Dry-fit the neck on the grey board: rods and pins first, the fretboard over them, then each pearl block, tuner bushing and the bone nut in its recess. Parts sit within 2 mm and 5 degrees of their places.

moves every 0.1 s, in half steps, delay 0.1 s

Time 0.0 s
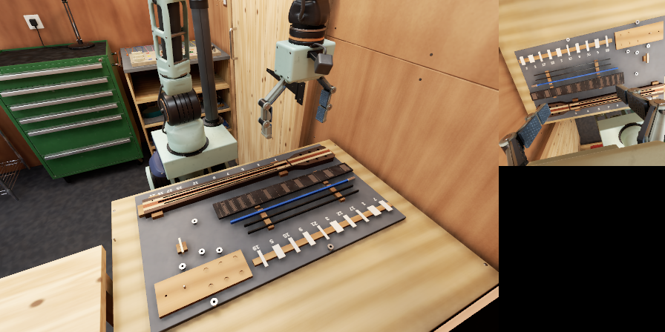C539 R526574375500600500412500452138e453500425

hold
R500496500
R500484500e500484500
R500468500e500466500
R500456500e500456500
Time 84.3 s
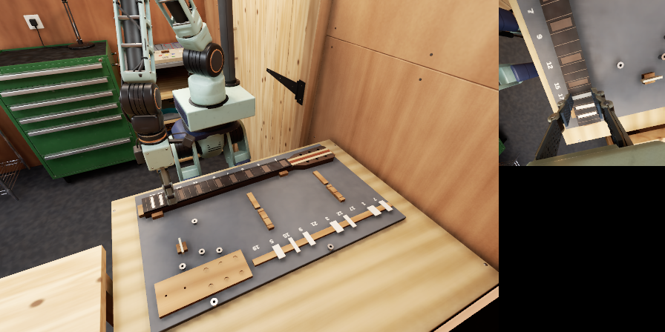C539 R443626374500600499544499410043e440486428

R500502500500500500507
hold
hold
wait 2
R500488500
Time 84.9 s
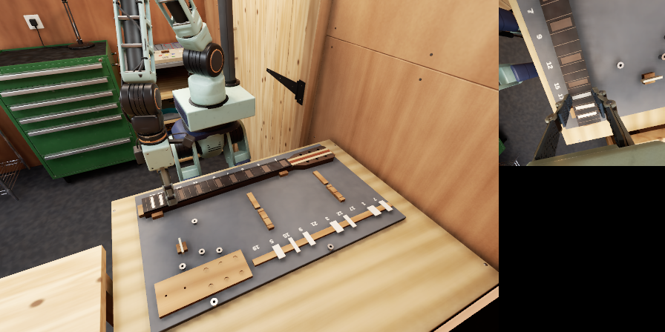C539 R443626374500600499544499410050e440486428

R504476500
R522470490
R544472480
R570480470
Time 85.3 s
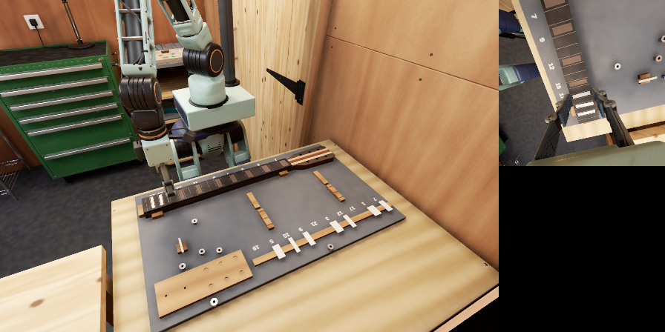C539 R445622373500600499544499410050e442485430

R589488463
R596496461
R599500459
R597500458
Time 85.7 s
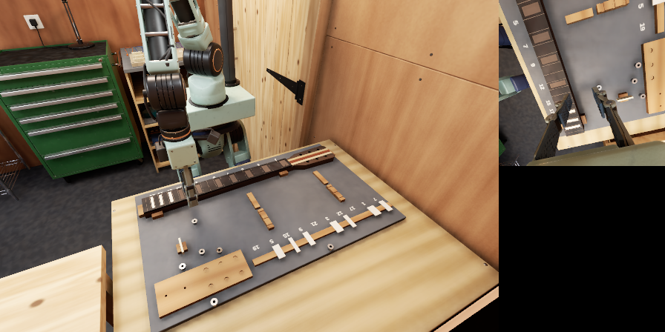C539 R462619366499600499544500410050e449486426

R598500460
R599500459
R599500459
R599500459
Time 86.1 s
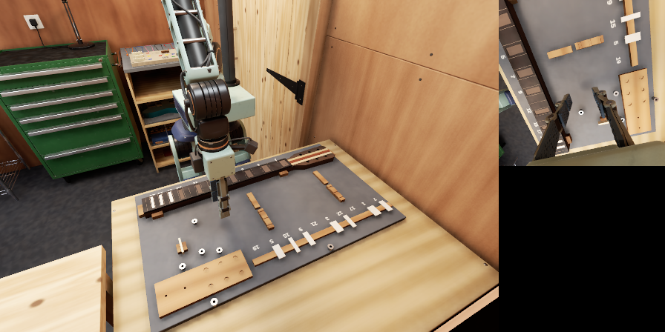C539 R484619357499600499544500410050e457491417

R599502459
R602502458
R600506457
R597512460
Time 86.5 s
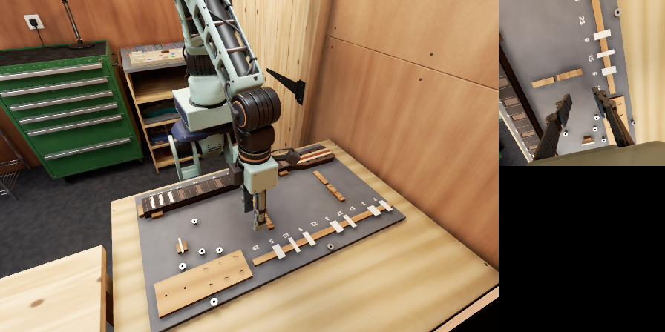C539 R506619348499600500543500410050e468498409

R589518463
R572526471
R551534479
R527532488
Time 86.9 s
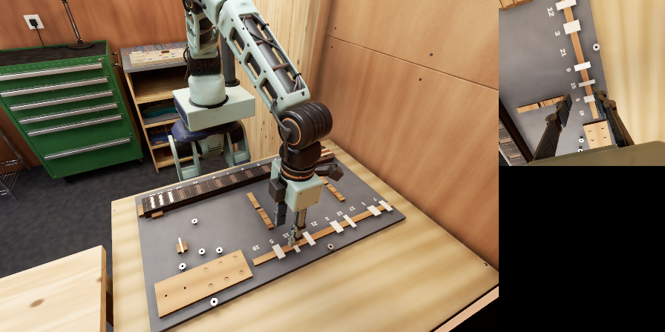C539 R525623340499600500543500410050e479509401

R511524494
R503512497
hold
hold
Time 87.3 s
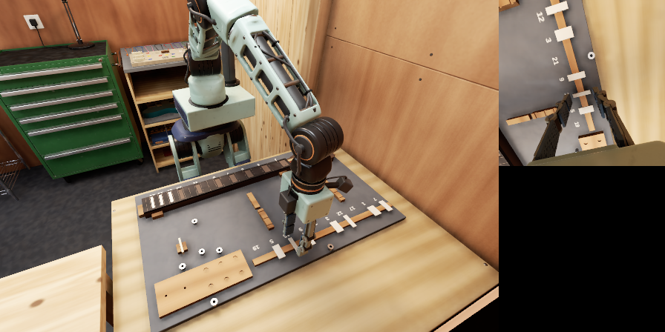C539 R529628338500600499543499410050e482514399

hold
R497508501
R497514501
R500514500
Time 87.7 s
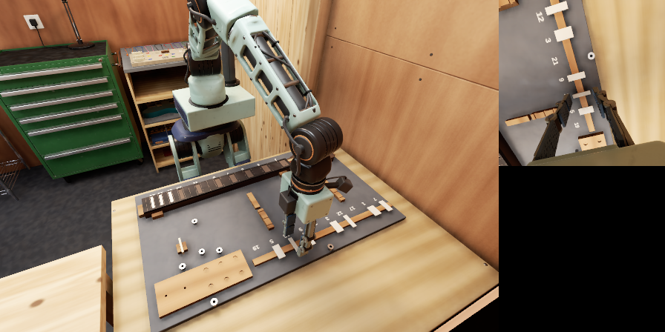C539 R529628338500600499543499410050e482514398

R501508498
R500504500
hold
hold
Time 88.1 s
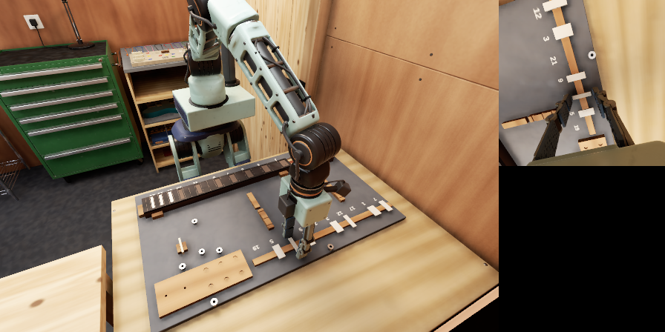C539 R529631338500600499543499410050e482515398

hold
R500500500500500500489
hold
hold
hold
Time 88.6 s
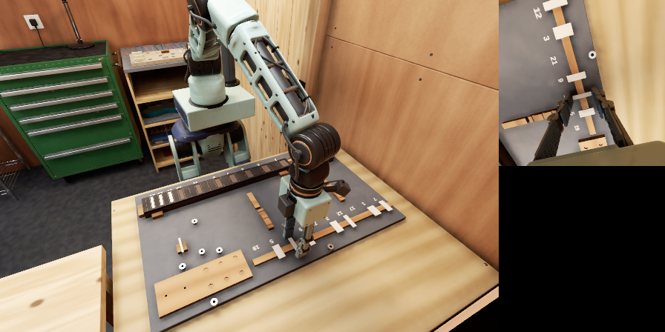C539 R528631338500600499543499410042e482515398

hold
R500500500500500500496
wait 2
R500488500
R497474501
R486462507
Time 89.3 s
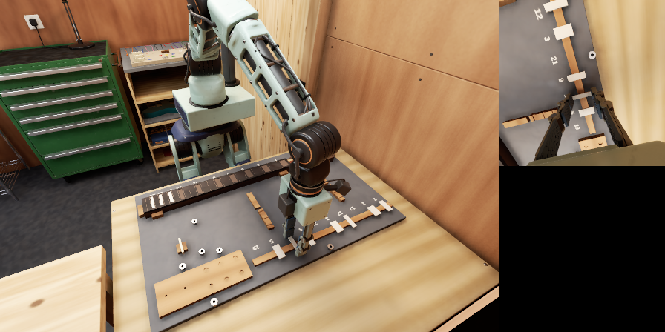C539 R528629338500600499543499410042e482514398

R467460516
R441466529
R422478538
R413488543
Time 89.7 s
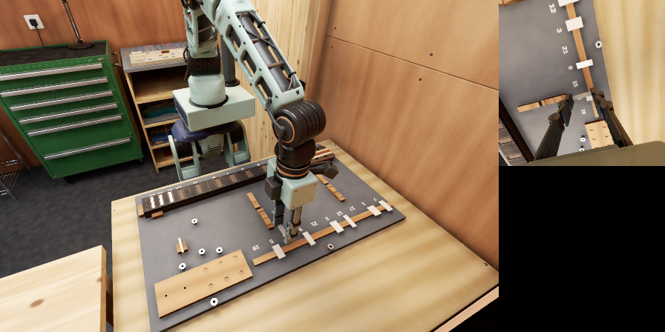C539 R519621343500600498543498410042e477506403

R411496544
R408498545
R408500545
R408500545
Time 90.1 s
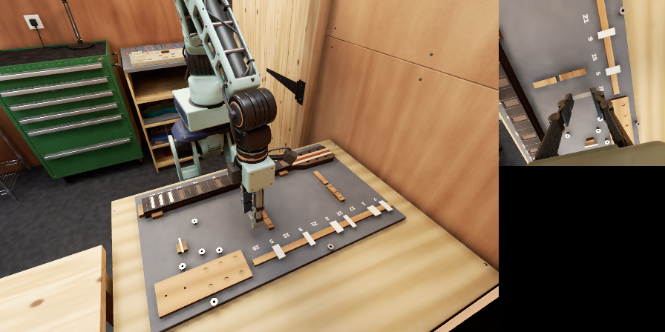C539 R499620352500600498543498410042e466496411

R411500544
R408500545
R407500546
R408500545
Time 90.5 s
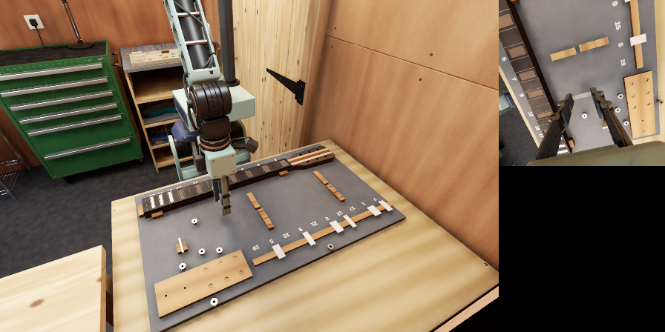C539 R480621362500600498544498410042e457489419

R411500544
R412504542
R417508540
R430512535
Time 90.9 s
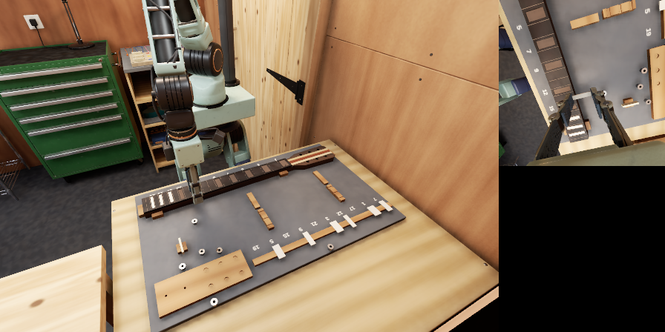C539 R460621371500600499544499410042e449485427

R444514528
R467516516
R483516510
R492510503
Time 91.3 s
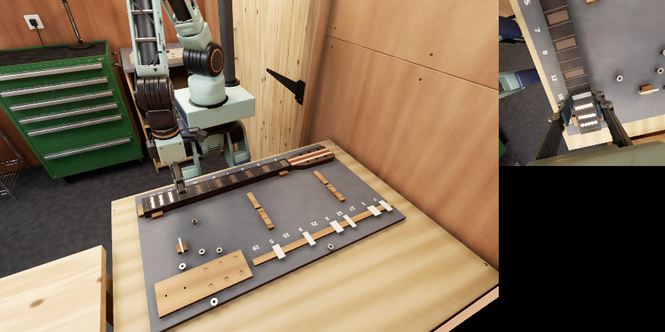C539 R450625377500600499544499410042e444484430

hold
hold
hold
R500504500
R500506500
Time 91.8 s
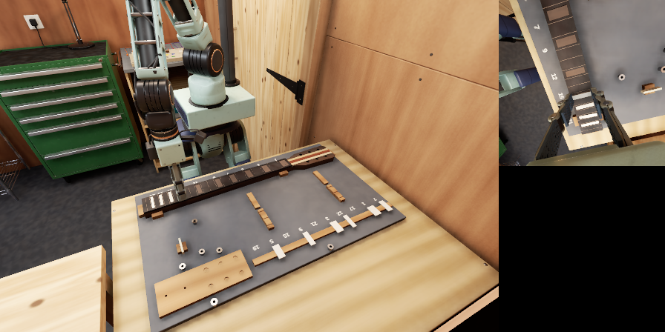C539 R449625377500600499544499410042e444485429

hold
hold
R500502500500500500510
R500502500500500500507
hold
